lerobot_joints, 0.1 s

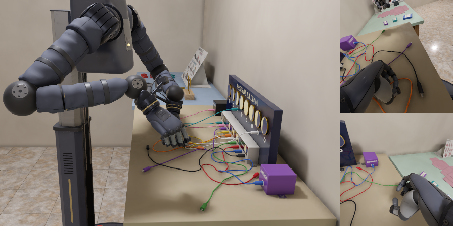R joints -43 43 13 143 10 -65 79, 335 -330 152, 22 26 -94, 77 -64 0, 10, tips 17 29 107, 18 65 107, 7 43 74, -10 40 66, -21 39 59. L joints 26 32 -76 111 47 -51 10, 265 -26 26, -34 -8 -94, -41 91 7, 0, tips 17 -42 107, 19 -51 108, 7 -45 62, -10 -43 56, -22 -42 51. Torso joints 823. Base. Camera 375 -1306 558, -6 95 -30, 100 8 2
{"right_j1.pos": -43.3, "right_j2.pos": 42.8, "right_j3.pos": 12.8, "right_j4.pos": 143.4, "right_j5.pos": 10.2, "right_j6.pos": -65.4, "right_j7.pos": 78.7, "right_grip.pos": 10, "right_thumb_x.pos": 17.2, "right_thumb_y.pos": 29.2, "right_thumb_z.pos": 106.6, "right_index_x.pos": 17.5, "right_index_y.pos": 64.8, "right_index_z.pos": 107.5, "right_middle_x.pos": 6.7, "right_middle_y.pos": 43.5, "right_middle_z.pos": 73.8, "right_ring_x.pos": -9.7, "right_ring_y.pos": 40.4, "right_ring_z.pos": 66.2, "right_little_x.pos": -21.0, "right_little_y.pos": 39.3, "right_little_z.pos": 59.1, "left_j1.pos": 26.4, "left_j2.pos": 32.1, "left_j3.pos": -76.2, "left_j4.pos": 111.2, "left_j5.pos": 47.2, "left_j6.pos": -51.2, "left_j7.pos": 10.3, "left_grip.pos": 0, "left_thumb_x.pos": 16.8, "left_thumb_y.pos": -41.5, "left_thumb_z.pos": 106.8, "left_index_x.pos": 19.2, "left_index_y.pos": -51.1, "left_index_z.pos": 107.9, "left_middle_x.pos": 6.9, "left_middle_y.pos": -45.3, "left_middle_z.pos": 62.5, "left_ring_x.pos": -10.5, "left_ring_y.pos": -42.6, "left_ring_z.pos": 55.9, "left_little_x.pos": -21.9, "left_little_y.pos": -41.6, "left_little_z.pos": 51.0, "t1.pos": 823.1, "forward.pos": 0.0, "left.pos": 0.0, "turn_left.pos": 0.0}

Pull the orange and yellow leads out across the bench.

{"right_j1.pos": -43.4, "right_j2.pos": 42.8, "right_j3.pos": 12.9, "right_j4.pos": 143.4, "right_j5.pos": 10.2, "right_j6.pos": -65.4, "right_j7.pos": 78.7, "right_grip.pos": 10, "right_thumb_x.pos": 16.6, "right_thumb_y.pos": 29.3, "right_thumb_z.pos": 106.6, "right_index_x.pos": 17.6, "right_index_y.pos": 64.6, "right_index_z.pos": 107.4, "right_middle_x.pos": 6.6, "right_middle_y.pos": 43.1, "right_middle_z.pos": 73.5, "right_ring_x.pos": -9.7, "right_ring_y.pos": 40.4, "right_ring_z.pos": 66.3, "right_little_x.pos": -21.4, "right_little_y.pos": 39.3, "right_little_z.pos": 58.5, "left_j1.pos": 28.2, "left_j2.pos": 34.0, "left_j3.pos": -73.8, "left_j4.pos": 109.3, "left_j5.pos": 51.0, "left_j6.pos": -50.1, "left_j7.pos": 9.4, "left_grip.pos": 0, "left_thumb_x.pos": 17.8, "left_thumb_y.pos": -46.5, "left_thumb_z.pos": 103.8, "left_index_x.pos": 20.2, "left_index_y.pos": -47.1, "left_index_z.pos": 105.4, "left_middle_x.pos": 6.9, "left_middle_y.pos": -45.3, "left_middle_z.pos": 62.0, "left_ring_x.pos": -10.7, "left_ring_y.pos": -42.7, "left_ring_z.pos": 55.6, "left_little_x.pos": -21.7, "left_little_y.pos": -42.1, "left_little_z.pos": 50.5, "t1.pos": 823.1, "forward.pos": 0.2, "left.pos": 0.0, "turn_left.pos": 0.0}
